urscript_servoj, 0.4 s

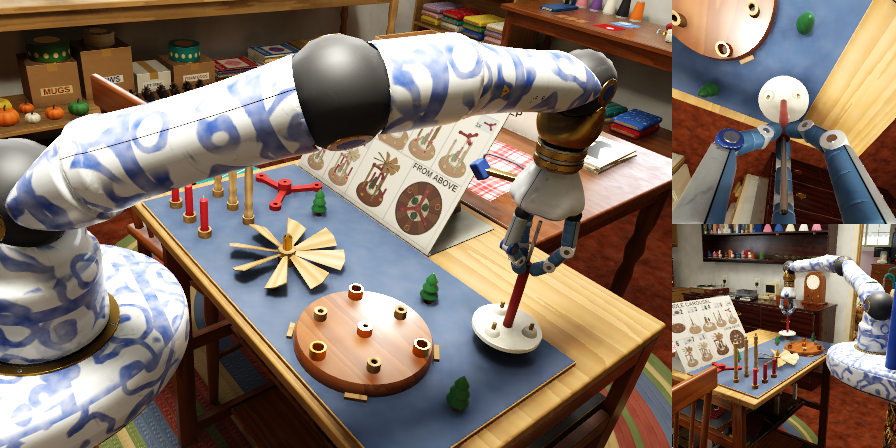R joints -139 -62 -122 57 -49 82 4, 638 -185 162, 1 0 -100, 100 0 1, 7, tips 0 -11 145, 9 5 146, -11 6 146. Torso joints 516. Base. Camera 40 -591 606, 48 70 -52, 85 -52 9
servoj([-2.4175, -1.0876, -2.1332, 0.9887, -0.8590, 1.4236, 0.0719])
rq_move(242)
set_thumb([0.000, -0.011, 0.145])
set_index([0.009, 0.005, 0.146])
set_middle([-0.011, 0.006, 0.146])
set_torso([0.516])
set_base([0.000, 0.000, 0.0000])

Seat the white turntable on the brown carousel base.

servoj([-2.3665, -0.9620, -2.0827, 1.0686, -0.8013, 1.4853, 0.0941])
rq_move(234)
set_thumb([0.000, 0.006, 0.135])
set_index([-0.016, -0.008, 0.127])
set_middle([0.014, -0.007, 0.128])
